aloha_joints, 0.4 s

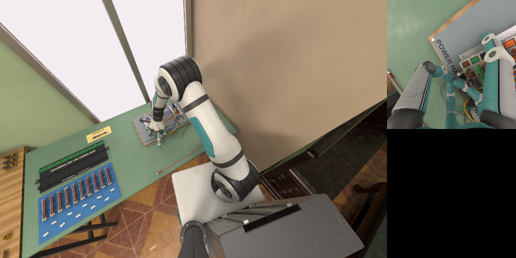R joints -22 46 101 31 43 69, 498 275 29, -22 28 -93, 28 -90 -34, 4, tips 0 -9 133, 88 -29 145, 6 9 133, -7 7 133, -94 -31 144. Torso joints 701. Base. Camera 8 168 832, 50 -16 -85, -29 -96 0
[-0.390, 0.805, 1.768, 0.538, 0.742, 1.206, 0.02, 0.000, -0.009, 0.133, 0.088, -0.029, 0.145, 0.006, 0.009, 0.133, -0.007, 0.007, 0.133, -0.094, -0.031, 0.144, 0.701, 0.000, 0.000, 0.000]

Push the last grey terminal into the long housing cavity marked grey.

[-0.387, 0.792, 1.745, 0.519, 0.773, 1.233, 0.00, 0.000, -0.002, 0.128, 0.089, -0.029, 0.145, 0.002, 0.002, 0.128, -0.002, 0.002, 0.128, -0.099, -0.032, 0.140, 0.701, 0.000, 0.000, 0.000]
